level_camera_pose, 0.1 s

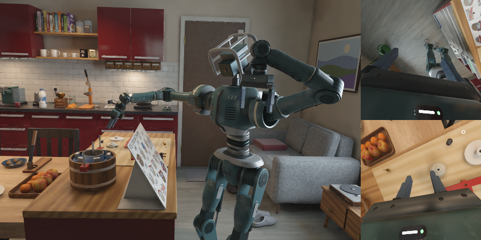R -448 394 1692, -47 88 3, 15 5 99, 46. L 282 139 973, 0 100 0, -63 0 77, 110. Base. Camera 564, 1 20 98, 100 -3 0
R388599673453588503515505599046 L570535493500600500437500577110 B500500500

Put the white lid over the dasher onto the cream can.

R387601687454588510526503596046
